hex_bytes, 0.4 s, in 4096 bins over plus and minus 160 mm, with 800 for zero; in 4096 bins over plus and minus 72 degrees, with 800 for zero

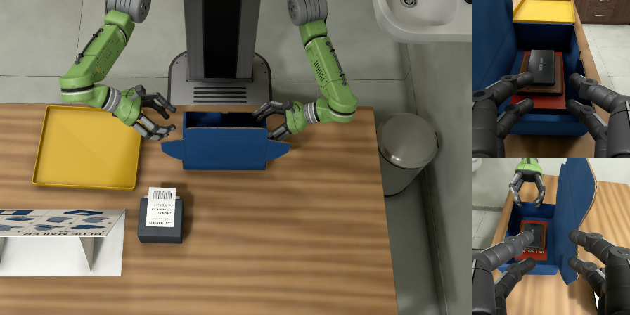R -127 1338 679, 83 55 -7, 1 -14 -99, 40, tips 18 -28 146, 18 28 147, -18 28 147, -18 -28 146. L 129 1486 745, -88 47 -2, -2 1 100, 40, tips 18 28 146, 18 -28 147, -18 -30 147, -18 27 147. Base. Camera 2399, 4 92 40, 100 -4 0

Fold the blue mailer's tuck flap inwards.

8FBA0384F7FB8FC7F4AE78008008008008008008008008008008008007FF7F480B800800800AFD800800800800800800800800800800800800800800800
